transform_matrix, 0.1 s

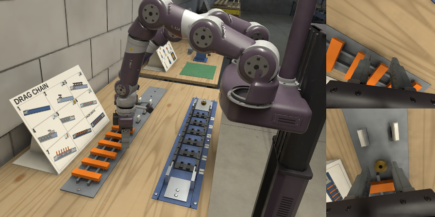R 551 -84 49, 0 -1 -100, -100 -1 0, 44. L 466 138 81, 0 0 -100, -38 92 0, 42. Base. Camera 143 958 656, 20 -88 -44, -96 -25 7
right matrix: 0.010 -1.000 0.003 0.551 -1.000 -0.010 -0.005 -0.084 0.005 -0.003 -1.000 0.049; gripper: 0.044
left matrix: -0.924 -0.382 0.002 0.466 -0.382 0.924 0.000 0.138 -0.002 -0.001 -1.000 0.081; gripper: 0.042
base: 0.000 0.000 0.000

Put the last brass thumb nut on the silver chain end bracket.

right matrix: 0.010 -1.000 0.008 0.552 -1.000 -0.010 -0.002 -0.084 0.002 -0.008 -1.000 0.024
left matrix: -0.924 -0.382 0.002 0.466 -0.382 0.924 0.001 0.137 -0.002 0.000 -1.000 0.081
